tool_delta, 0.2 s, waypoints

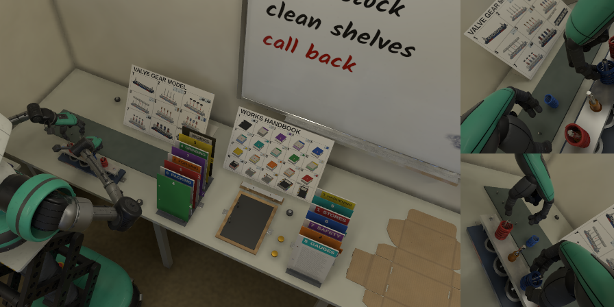R -551 1474 1073, -1 100 1, -8 -1 100, 21, tips 16 28 125, 23 64 126, 7 63 126, -10 42 58, -21 41 53. L -651 1475 1185, 0 100 0, -82 0 -57, 47, tips 15 -15 125, 23 -78 126, 6 -77 125, -10 -41 66, -21 -39 60. Base. Camera 1576, 2 80 60, 100 -3 0

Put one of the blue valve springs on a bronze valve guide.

R500500499500500500485t500503499i499497499m500498499r500500500l500500500 L500500500500500500501t500500500i500500500m500500500r500500500l500500500 B500500500
